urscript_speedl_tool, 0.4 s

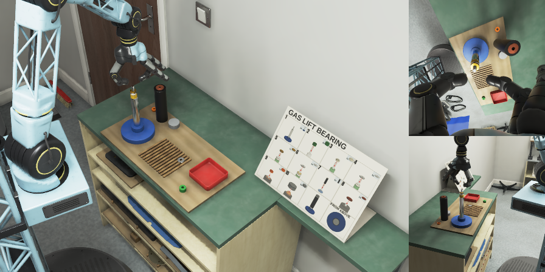R -264 1190 1532, 0 100 0, 94 0 34, 37, tips 0 -31 158, 30 124 157, 0 29 160, -30 119 162. Camera 2269, 0 69 72, 100 0 0

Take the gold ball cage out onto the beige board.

speedl(in_tool([0.007, -0.005, 0.012, 0.00, 0.00, 0.01]), a=5)
rq_move(193)
set_thumb([0.000, 0.000, 0.000])
set_index([0.000, 0.000, 0.000])
set_middle([0.000, 0.000, 0.000])
set_ring([0.000, 0.004, -0.002])
